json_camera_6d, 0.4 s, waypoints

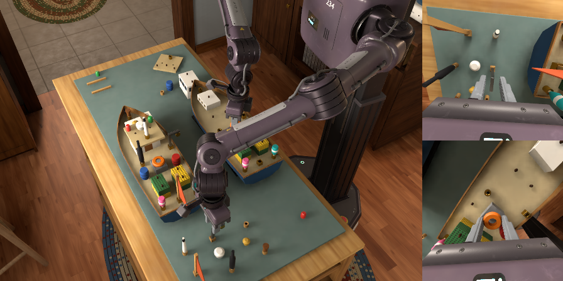R 82 -55 1387, 1 66 75, 27 -72 64, 38. L 4 233 1183, 1 67 75, -49 -65 59, 28. Base. Camera 1135, -1 -66 -75
{"right": {"position": [0.082, -0.055, 1.387], "rotation": [-0.963, -0.194, 0.189, 0.271, -0.723, 0.636], "gripper": 0.038}, "left": {"position": [0.004, 0.233, 1.183], "rotation": [-0.873, 0.369, -0.318, -0.487, -0.648, 0.585], "gripper": 0.028}, "base": [0.000, 0.000, 0.000]}

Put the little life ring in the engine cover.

{"right": {"position": [0.082, -0.047, 1.395], "rotation": [-0.963, -0.194, 0.189, 0.270, -0.722, 0.637], "gripper": 0.031}, "left": {"position": [0.005, 0.264, 1.217], "rotation": [-0.873, 0.369, -0.318, -0.487, -0.647, 0.586], "gripper": 0.028}, "base": [0.000, 0.000, 0.000]}
